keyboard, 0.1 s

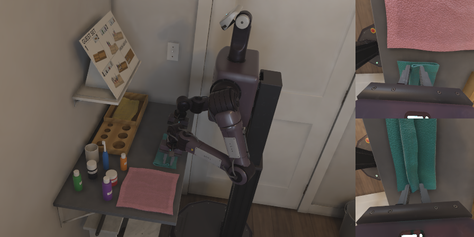R 65 1127 1453, -14 99 -3, -97 -14 18, 24. L 33 1128 1231, -12 99 7, -98 -13 17, 24. Base. Camera 1160, 4 57 82, 100 -7 0

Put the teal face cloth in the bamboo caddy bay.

R> r1 s1 l1 z8 L> r2 l1 z8
